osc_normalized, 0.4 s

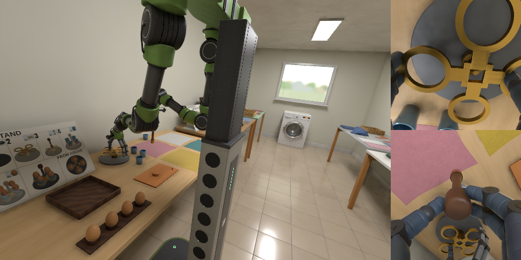R 471 -236 1038, 0 0 -100, -89 46 0, 21, tips 0 -19 145, 12 19 146, -12 19 146. L 574 -17 886, 0 0 -100, 100 5 0, 114, tips 0 65 146, 12 -66 147, -12 -66 147. Base. Camera -336 763 1381, 42 -87 -26, -88 -46 11

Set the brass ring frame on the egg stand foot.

[0.000, 0.000, 0.000, 0.000, 0.000, 0.000, 0.90, 0.000, 0.000, 0.000, 0.000, 0.000, 0.000, 0.000, 0.000, 0.000, 0.001, -0.001, -0.066, 0.007, -0.013, 0.000, -0.56, 0.000, 0.000, 0.000, 0.000, 0.000, 0.000, 0.000, 0.000, 0.000, 0.000, 0.000, 0.000]
